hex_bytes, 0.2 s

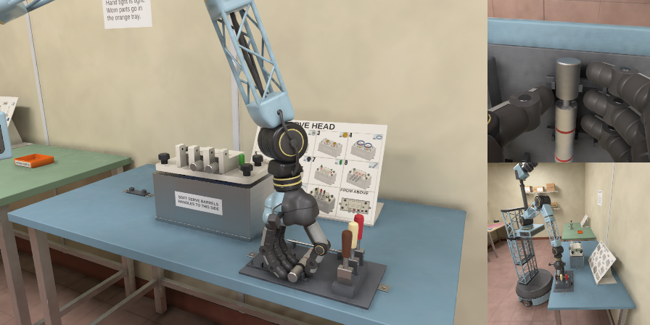R 108 453 795, 12 99 -7, -86 14 50, 30, tips 0 -28 176, 30 25 178, 0 25 178, -30 25 178. Base. Camera 486, -1 26 96, 100 3 0

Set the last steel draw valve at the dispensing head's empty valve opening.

7FC803804800800800D2F80081A8048007E27FF8007E48008007E47FD800800800
